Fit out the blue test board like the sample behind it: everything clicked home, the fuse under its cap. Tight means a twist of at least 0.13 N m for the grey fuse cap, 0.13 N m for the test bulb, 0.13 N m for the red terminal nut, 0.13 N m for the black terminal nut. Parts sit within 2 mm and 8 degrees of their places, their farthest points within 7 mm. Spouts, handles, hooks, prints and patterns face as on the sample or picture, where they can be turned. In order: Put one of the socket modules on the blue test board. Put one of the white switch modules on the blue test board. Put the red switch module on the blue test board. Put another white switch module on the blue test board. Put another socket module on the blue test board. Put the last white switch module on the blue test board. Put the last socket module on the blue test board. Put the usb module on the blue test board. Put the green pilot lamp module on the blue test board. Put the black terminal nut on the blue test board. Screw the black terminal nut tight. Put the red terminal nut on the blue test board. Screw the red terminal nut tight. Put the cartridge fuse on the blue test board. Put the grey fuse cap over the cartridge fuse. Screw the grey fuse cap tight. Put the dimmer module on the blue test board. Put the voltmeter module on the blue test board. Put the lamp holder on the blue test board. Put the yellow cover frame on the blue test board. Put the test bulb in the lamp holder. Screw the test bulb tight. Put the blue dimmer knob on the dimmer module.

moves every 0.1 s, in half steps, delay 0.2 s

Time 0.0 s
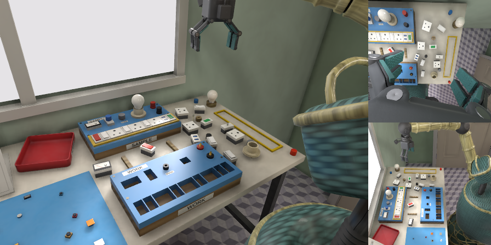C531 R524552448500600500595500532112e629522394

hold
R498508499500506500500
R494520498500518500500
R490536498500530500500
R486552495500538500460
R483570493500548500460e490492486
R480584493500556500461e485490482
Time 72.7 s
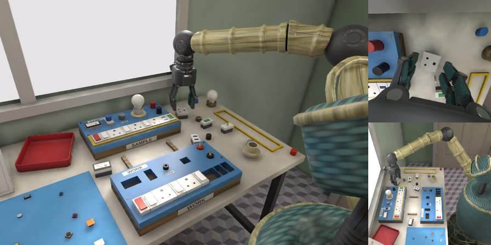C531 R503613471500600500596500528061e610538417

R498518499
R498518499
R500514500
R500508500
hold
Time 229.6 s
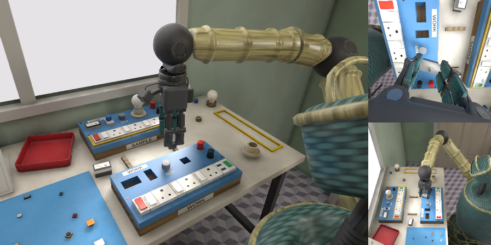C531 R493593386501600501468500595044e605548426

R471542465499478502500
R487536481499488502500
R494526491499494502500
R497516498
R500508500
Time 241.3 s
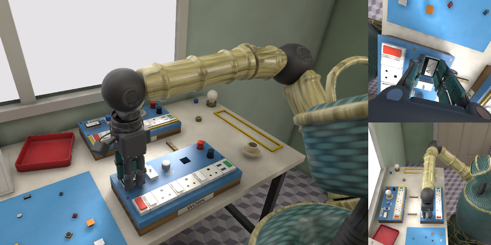C531 R471611366500600500444500583031e577554423

R500540500
hold
R500536500
R500524500
R500510500
R500502500
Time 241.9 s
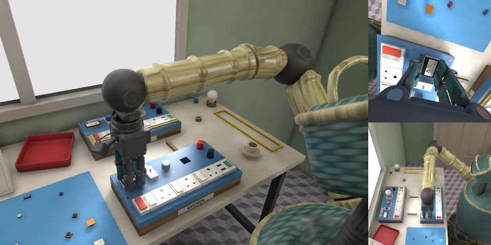C531 R471611366500600500444499583031e577554423

R500496500
hold
hold
R500498500500500500510
R500500500
Re495506504
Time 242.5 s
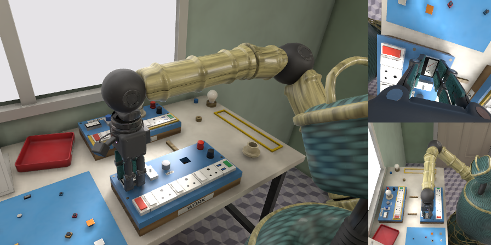C531 R471611366500600500444500583031e577553423

hold
hold
hold
hold
hold
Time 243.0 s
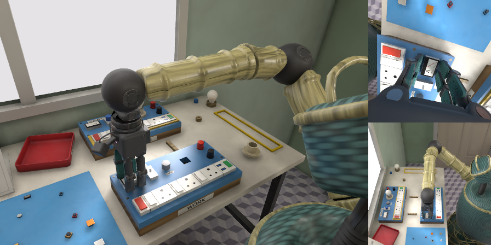C531 R471611366500600500444500583041e577554423

R500488500
R502474501
R513464506500506500500
R528460515500512500509e534484500
R552462527500520500500e560484508
R571472538500528500500e581484513
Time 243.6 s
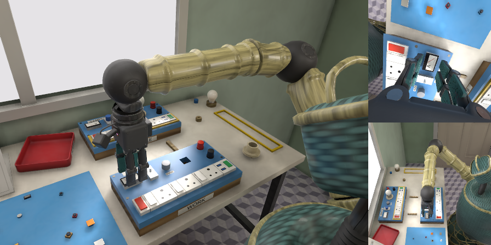C531 R473605367500600500447500585041e579551422

R584480544500534500500e596484514
R589484548500538500500e605486511
R592490550500538497500e607490507
R592492550500538497500e609494506
R592496550500538500500e608498503
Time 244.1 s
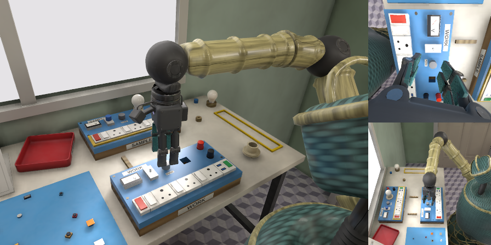C531 R494599378499600500473500596050e602547425

R592498550500538500500e610502500
R594500551501538498500e608504496
R592502550501538498500e605508493
R592506550501538498500e605514491
R592508550498538499500e604518488
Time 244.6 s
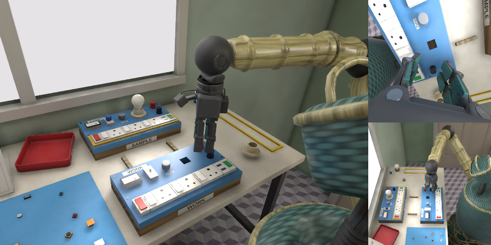C531 R519598391500600500509500600050e632547425

R592510550498538499500e604522485
R590510549501538498500e598526483
R585514546501536498500e591530481
R578518543501534498500e583530483
R567520537501528498500e569528485
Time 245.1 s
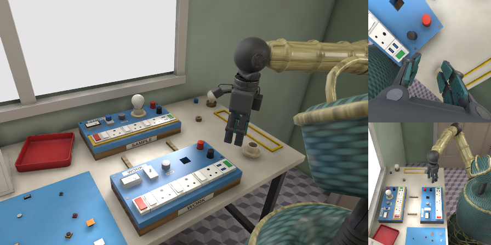C531 R544601405500600500543501590050e661553422

R554522528501522498500e554526489
R535520517501514498500
R519518511501508498500
R507512505
R502506501500502500500
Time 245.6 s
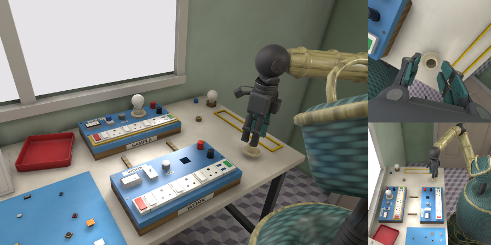C531 R559606412500600500561500579050e678561418

R500502500
hold
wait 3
R498506499
R500514500
R500522500
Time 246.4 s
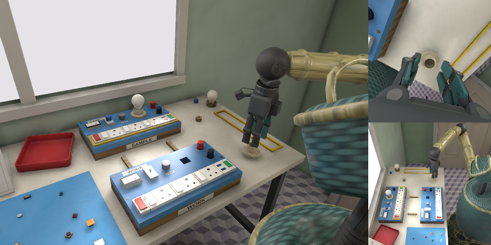C531 R560608413500600500562500578050e680562418

R500526500
R498528499
R500528500
R500520500
R498510499e499508509
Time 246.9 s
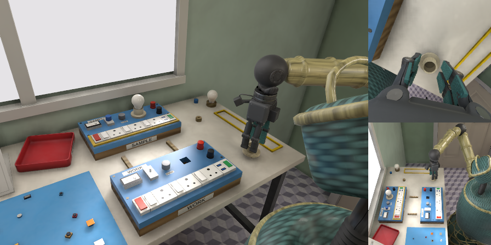C531 R560614413500600500562500578050e680563419

R498504499
hold
hold
R500498500500500500474
hold
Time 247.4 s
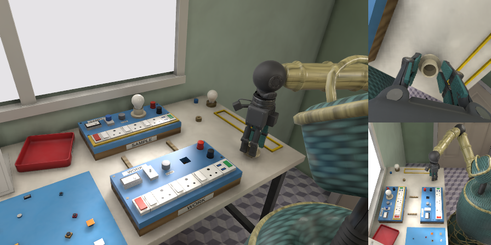C531 R560617413500600500562500578050e680565421

hold
R498500499
hold
hold
hold
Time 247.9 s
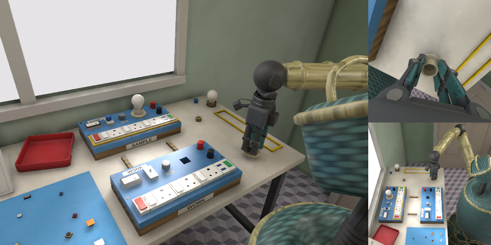C531 R560617413500600500562500578032e680565420

R498486499
R497470498
R487454494
R474444489500504500500e471468492
R453440479501508498500e449456493
R435442471501510498500e433446492
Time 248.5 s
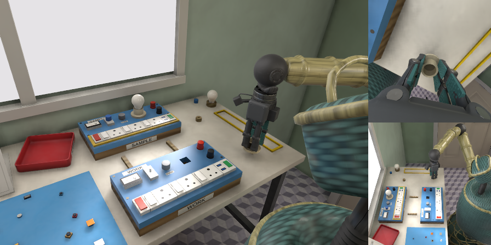C531 R559611412500600500562500578032e679562419

R421450463500512500500e421440491
R413460461499514502500e415442489
R410470458499514502500e410446488
R408478460500516500500e409452487
R407486459500516500500e408454484
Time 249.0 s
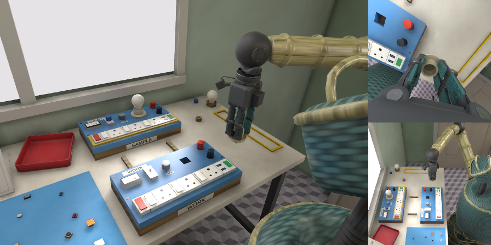C531 R541597405500600500570500572032e660547417

R407496459500514503500e409460483
R413508461500514503500e414468486
R422518465499514502500e420478488
R438528473499510502500e437486492
R455534480500506500500e453494497
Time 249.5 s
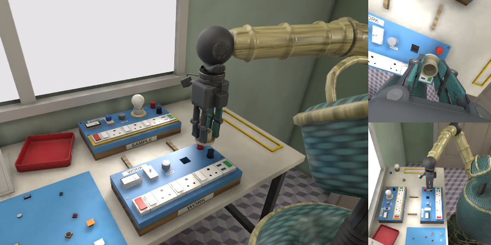C531 R516594394501600500579499561032e635535412

R475532490e472500502
R490526498499502502500e489504505
R497516500e499502504
R500508500e500502503
Re499500502
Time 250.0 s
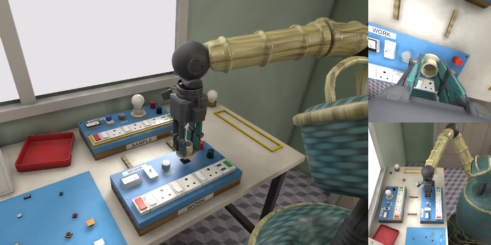C531 R505602389501600500583500556032e623534412

hold
hold
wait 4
R500504500
R500510500502502501500
R500512500
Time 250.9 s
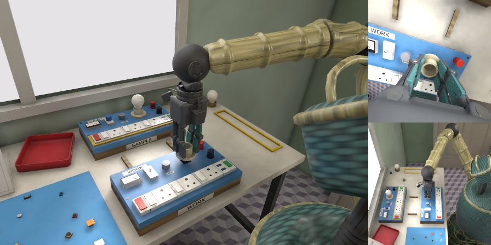C531 R505603389500600499583500556032e623534412

R500508497
R498506499
R500506500
R500506500
R500506500
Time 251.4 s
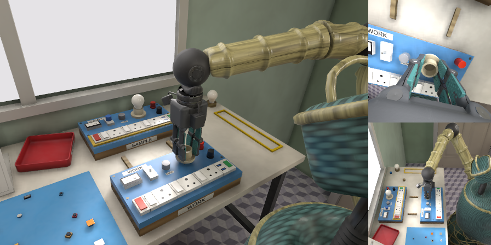C531 R505605389500600500583500556032e623534412

hold
R500502500
hold
hold
R500508500e495506507
